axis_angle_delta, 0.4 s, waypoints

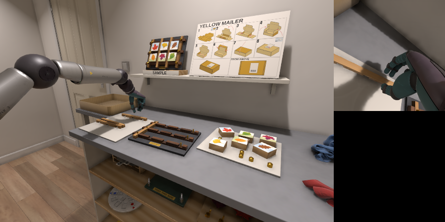R 789 199 892, 0 0 -100, 99 11 0, 23, tips 15 28 124, 23 66 125, 6 66 125, -10 41 66, -21 40 59. Base. Camera 259 -519 1153, 71 64 -30, 66 -75 -1

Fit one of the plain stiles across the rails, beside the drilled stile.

position: 0.7 1.1 -2.4; rotation: 0.02 0.00 1.00 5.6; thumb: 0.0 0.0 0.0; index: 0.0 0.0 0.0; middle: 0.0 0.0 0.0; ring: 0.0 0.0 0.0; little: 0.0 0.0 0.0
